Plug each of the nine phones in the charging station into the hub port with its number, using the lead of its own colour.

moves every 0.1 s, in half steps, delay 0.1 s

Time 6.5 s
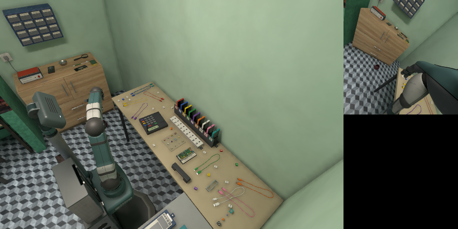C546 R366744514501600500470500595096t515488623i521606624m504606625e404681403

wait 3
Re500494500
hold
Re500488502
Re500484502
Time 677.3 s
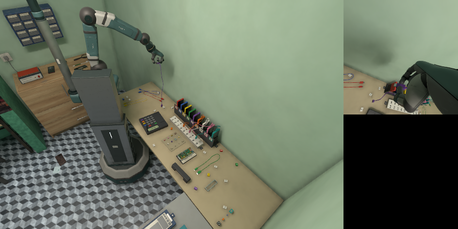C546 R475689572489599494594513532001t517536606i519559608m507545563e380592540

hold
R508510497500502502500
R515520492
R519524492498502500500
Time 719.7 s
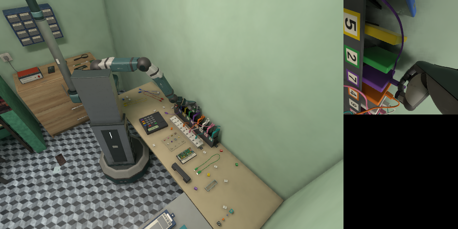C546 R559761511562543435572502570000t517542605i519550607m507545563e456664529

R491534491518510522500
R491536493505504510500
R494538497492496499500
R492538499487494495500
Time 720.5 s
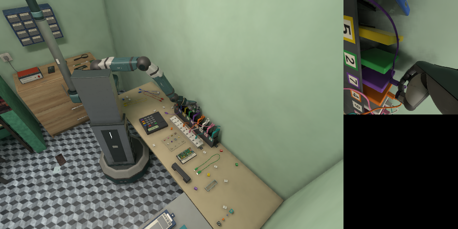C546 R559761511560548436573501568000t516543605i519550607m507545563e455662529

R494540499481492488500
R492540499494498501500
R489538495510504517500
R489538491519508524500
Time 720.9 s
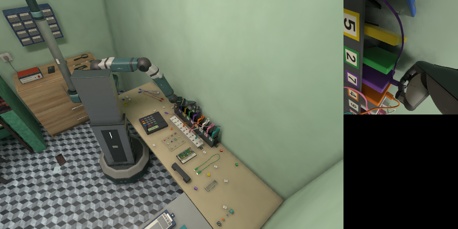C546 R559761511563543435572501570000t516543605i519550607m507545563e456664529

R489540489519510524500
R489540491505504512500
R491540495492496499500
R492542497487494495500
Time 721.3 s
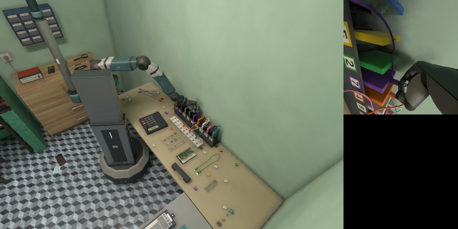C546 R558762510556554437574501567000t516543605i519550606m507545563e455661528

R490542499490496497500
R490542497492496499500
R492542497494498503500
hold
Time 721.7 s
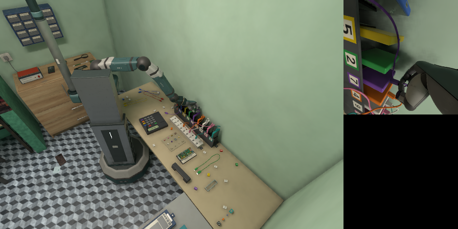C546 R558762511560548436573501569000t516543605i519550607m507545563e455662529

hold
R494542497487496493500
R494542499481494488500
R492542497494498501500
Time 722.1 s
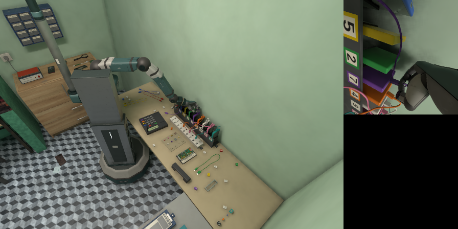C546 R559762511564540435571501570000t515543605i519550607m507545563e456665529

R490542497512504517500
R489542493519508524500
R489542491517508524500
R491542491505504512500
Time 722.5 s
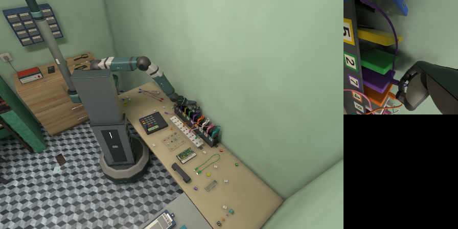C546 R558762511557553437574501567000t515543605i519550607m507545563e455662529

R491544493492496499500
R492544497487494495500
R490544497490496497500
R490544497492498499500
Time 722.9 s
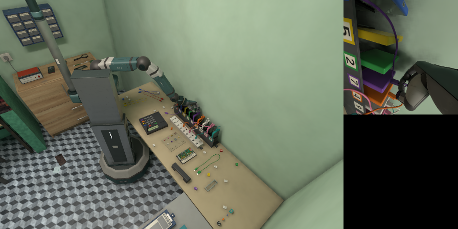C546 R559762511559550436573501568000t515543605i519550607m507545563e455662529

R489544495494498503500
hold
hold
R496528496t505518488i504481486m500500501
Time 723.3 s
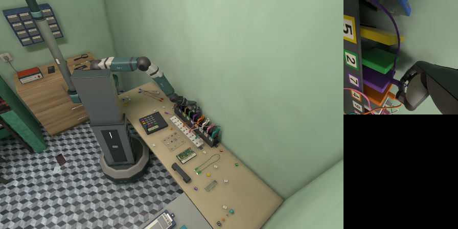C546 R559762511560548436573501569000t515543604i519550606m507545563e456663529

R500514496t504507495i502493494m500500502
R500508496t503493502i499508500m500500506
R500506498t502488502i498513501m500499506
R498504500t502486503i498514502
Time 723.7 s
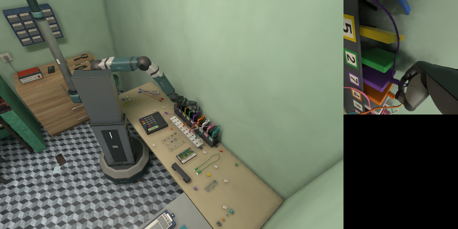C546 R559762510559549436573503569000t517541604i519553605m507545567e455662529

R500502502t500491501i498512502m499500503
Rt500497500i499507501m499500505
R500496498i500500501
R498494500i501497500
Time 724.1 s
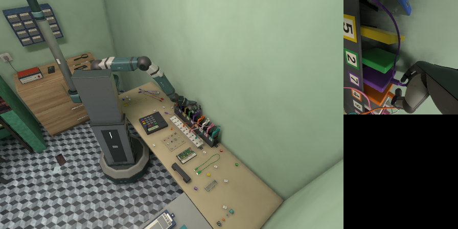C546 R559762510559549436572503569011t518530606i517567608m506544572e455662529

R496494504m500500501
R493494509500500500500i500498499
R489490509500498500500
R489490507
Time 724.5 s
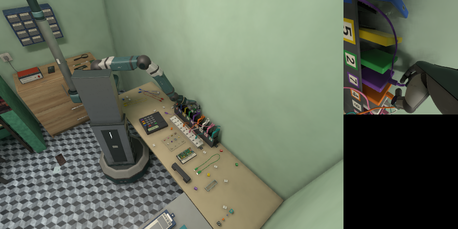C546 R558760512559549436572503569009t518530606i518564608m506544574e455660529

R490494505
R494498503
hold
hold
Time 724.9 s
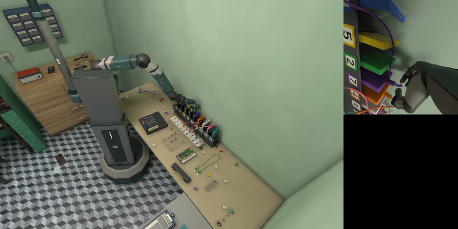C546 R556759513560549436572503570009t518530606i518564608m506544574e454657530

R506506495
R511514493
R511518493500502500500
R509518493
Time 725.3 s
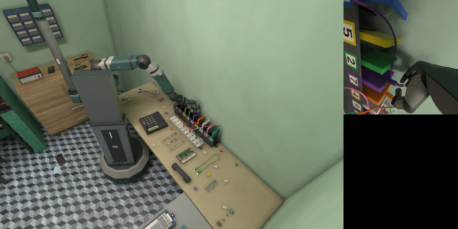C546 R558761512560549436572503569009t518530606i518564608m506544574e455659529

R506518495
R502520500
R500514500
hold
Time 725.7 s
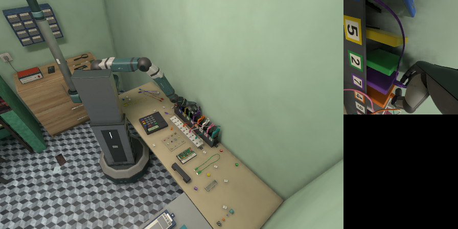C546 R559765511559548436572503569009t518530606i518564608m506544574e456664529

hold
hold
Rt500504500i501495500
hold
Ri500495500
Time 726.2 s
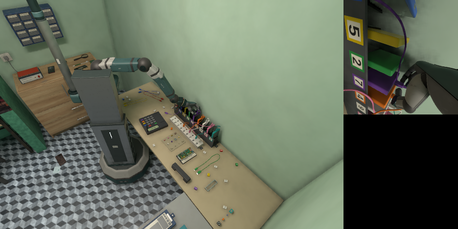C546 R559765511559548436572503569008t518531606i518563608m506544574e456664529

Rt500502500i500501500
Rt500502500
Rt500498500i500499499
Rt500500499i500495498m500500499
Rt501505497i502490496m500500497
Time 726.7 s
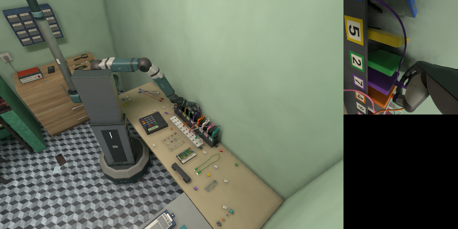C546 R559765511559548436572503569003t518535606i518562608m506544574e456664529

Rt502511494i503486493
Rt501511494m500500497
Rt501511494i502487493m500500497
Rm500500497
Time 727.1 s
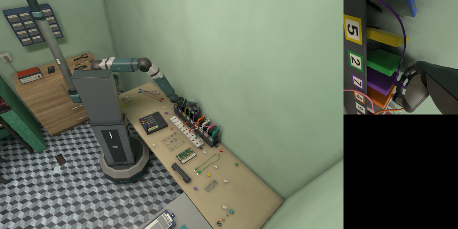C546 R559765511559548436572503569000t519536605i521559608m506544571e456664529

R498500500m500500497
Rm500500497
Rt501511494m500500497
hold
R498500500m500500497
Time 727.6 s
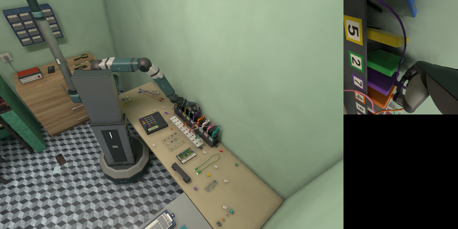C546 R559765511559548436572503569000t518536605i518558608m506544565e456664529

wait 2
R498498500
hold
R498496500
R498494500
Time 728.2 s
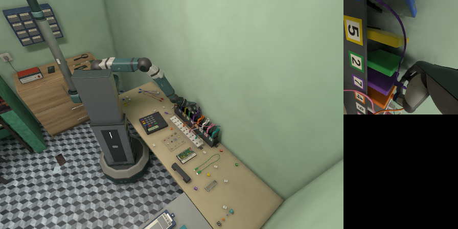C546 R559765511559549436572503569000t518536605i518558608m506544563e456664529

hold
hold
hold
hold
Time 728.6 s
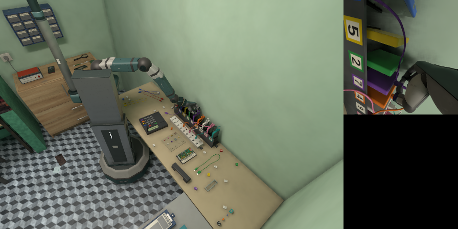C546 R559765511559549436572503569000t518536605i518558608m506544563e456664529

hold
R500496500
hold
R500494502
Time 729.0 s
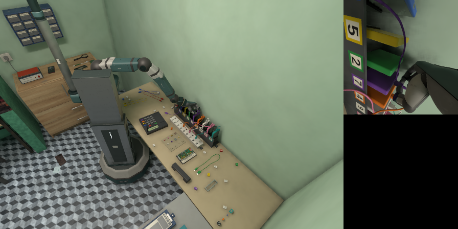C546 R559765511559548436572503569000t518536605i518558608m506544563e456664529

hold
hold
hold
hold
hold
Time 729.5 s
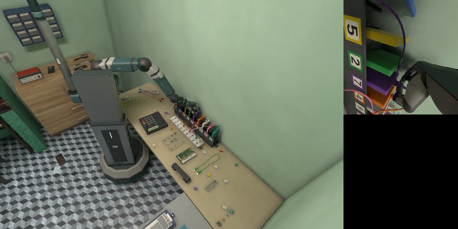C546 R559765511559548436572503569000t519536605i518558608m506544563e456664529

R498496502
R500496502
hold
R500496500
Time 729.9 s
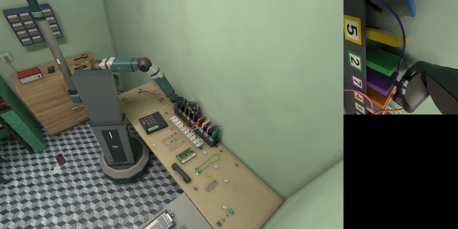C546 R559764511559548436572503569000t519536605i519558608m506544563e456664529

hold
R498496500
hold
R496496502
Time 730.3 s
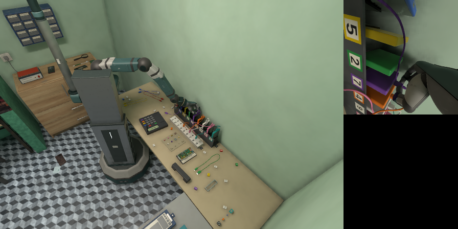C546 R559764511559548436572503569000t519536605i519558608m506544563e456664529

hold
R498496502t499511493m500501499
hold
hold
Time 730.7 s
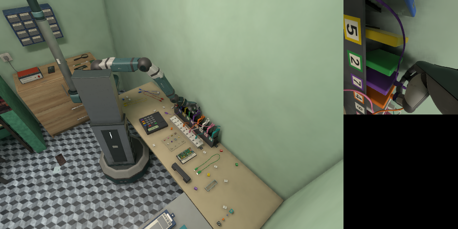C546 R559764511559548436572503569000t519536605i519558608m506544563e456664529

R498498500
R498502500
R496504500
R496506500
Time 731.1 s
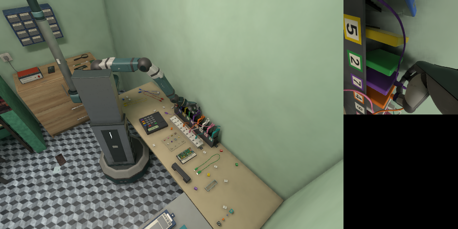C546 R559765511560548436572503569000t518536605i518558608m506545562e456664529

R496508500
hold
hold
R496506500
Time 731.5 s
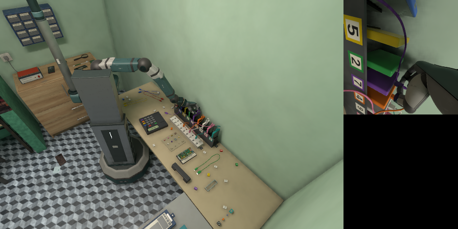C546 R559765511560548436572503569000t517536605i518558608m506545562e456665529

hold
Rt501509495i502489493
R498504500t500504498i501495497
R498502500t500499500i500501500
R498500500t500497500i500503500
Rt500495500i500504500
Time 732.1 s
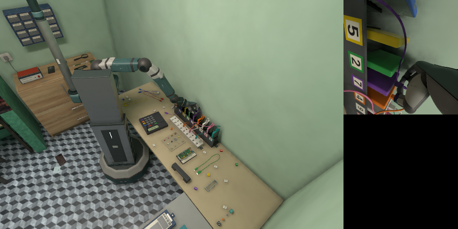C546 R559765511559548436572503569001t516536605i518559608m506545562e456665529

R498498502
R496494504t500499500
R493488507500498500500t500500501i499502500m500499505
R489482509t501500501m500499506
